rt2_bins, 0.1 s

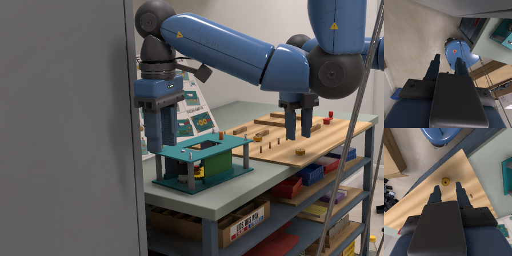R 301 -244 68, 0 0 -100, 54 84 0, 38. L 370 289 174, 0 0 -100, 0 -100 0, 39. Base. Camera -204 1116 451, 51 -83 -24, -86 -51 -4

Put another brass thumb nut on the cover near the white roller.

0 127 127 123 128 128 128 151 128 128 128 128 128 128 150 128 128 128
